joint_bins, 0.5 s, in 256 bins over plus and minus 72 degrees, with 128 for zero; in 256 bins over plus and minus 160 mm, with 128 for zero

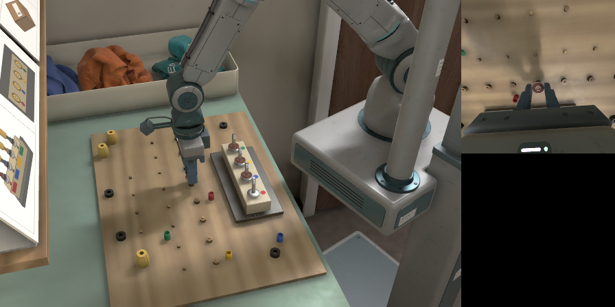R joints -62 40 2 110 -2 30 -3, 268 432 43, -1 -1 -100, 93 -37 -1, 25. Torso joints 517. Base. Camera -543 916 867, 63 -46 -63, -59 -81 0

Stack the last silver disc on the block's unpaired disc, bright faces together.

115 105 129 149 128 130 141 46 128 128 128 128
